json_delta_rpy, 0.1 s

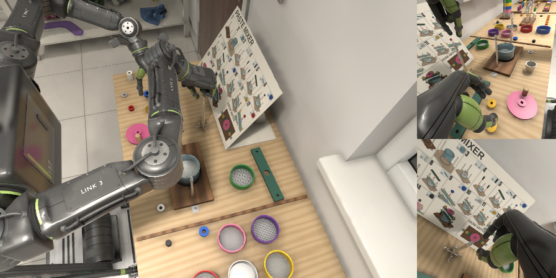R 520 158 198, 4 -1 -100, 100 1 4, 11, tips 15 28 124, 15 65 125, 6 43 74, -10 40 66, -22 39 60. L 351 273 110, -31 -35 -88, -73 68 -1, 37, tips 15 -21 124, 24 -73 126, 6 -73 125, -10 -40 66, -21 -40 59. Base. Camera 366 -435 916, 15 51 -85, 97 -26 2

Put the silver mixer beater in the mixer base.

{"right": {"position": {"x": 1.1, "y": 5.2, "z": -1.7}}, "left": {"position": {"x": 15.7, "y": 16.0, "z": -1.0}, "rotation": {"roll": 0.6, "pitch": -0.9, "yaw": 1.5}}}
